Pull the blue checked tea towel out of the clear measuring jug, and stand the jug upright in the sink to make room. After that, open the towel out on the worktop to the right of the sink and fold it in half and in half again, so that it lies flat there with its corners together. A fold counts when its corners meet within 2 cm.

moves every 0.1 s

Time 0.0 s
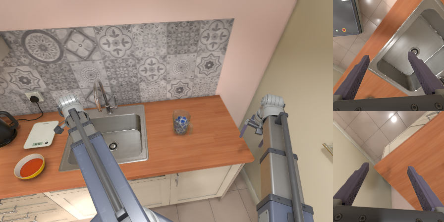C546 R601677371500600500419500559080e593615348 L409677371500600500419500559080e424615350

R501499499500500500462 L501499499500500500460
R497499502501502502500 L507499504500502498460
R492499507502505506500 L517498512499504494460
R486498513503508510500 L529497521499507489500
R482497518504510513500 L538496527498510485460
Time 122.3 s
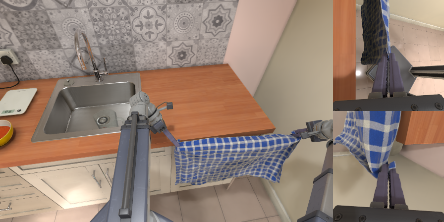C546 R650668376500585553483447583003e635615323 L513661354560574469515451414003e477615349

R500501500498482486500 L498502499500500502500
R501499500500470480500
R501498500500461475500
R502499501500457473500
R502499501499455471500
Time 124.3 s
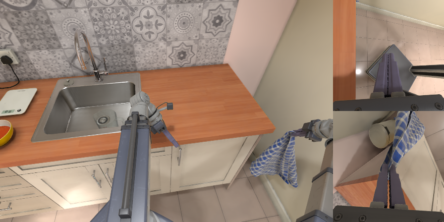C546 R651668376501585553452547426003e634615324 L513661354559574469516452414000e477615349

hold
hold
hold
hold
hold
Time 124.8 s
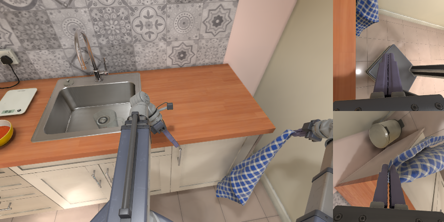C546 R651668376501585553452547426003e634615324 L513661354559574469516452414000e477615349

hold
hold
hold
hold
hold
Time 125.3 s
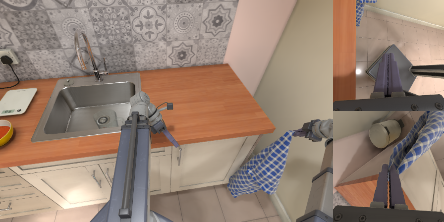C546 R651668376501585553452547426003e634615324 L513661354559574469516452414000e477615349

hold
hold
hold
hold
hold
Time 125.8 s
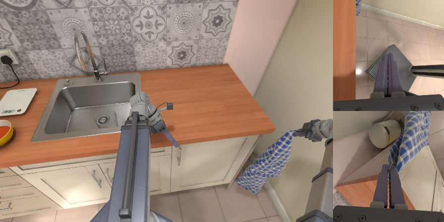C546 R651668376501585553452547426003e634615324 L513661354559574469516452414000e477615349

hold
hold
hold
hold
hold
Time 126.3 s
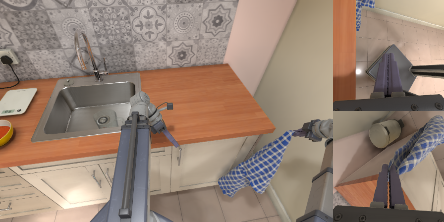C546 R651668376501585553452547426003e634615324 L513661354559574469516452414000e477615349

hold
hold
hold
hold
hold
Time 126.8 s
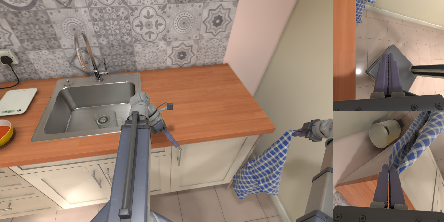C546 R651668376501585553452547426003e634615324 L513661354559574469516452414000e477615349

hold
hold
hold
hold
hold
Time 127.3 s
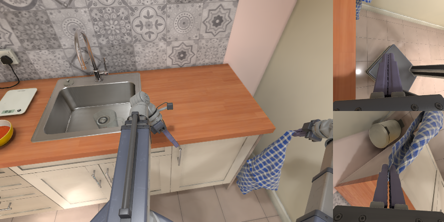C546 R651668376501585553452547426003e634615324 L513661354559574469516452414000e477615349

hold
hold
hold
hold
hold
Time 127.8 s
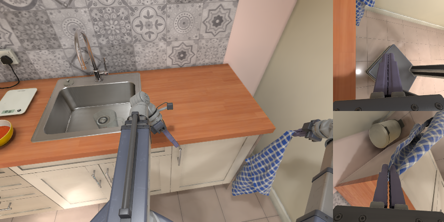C546 R651668376501585553452547426003e634615324 L513661354559574469516452414000e477615349

hold
hold
hold
hold
hold
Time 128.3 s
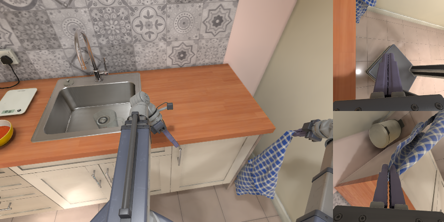C546 R651668376501585553452547426003e634615324 L513661354559574469516452414000e477615349

hold
hold
hold
hold
hold
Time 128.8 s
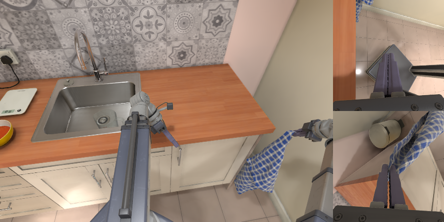C546 R651668376501585553452547426003e634615324 L513661354559574469516452414000e477615349

hold
hold
hold
hold
hold
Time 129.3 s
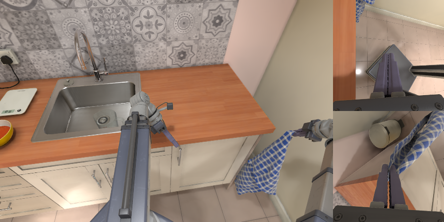C546 R651668376501585553452547426003e634615324 L513661354559574469516452414000e477615349

hold
hold
hold
hold
hold
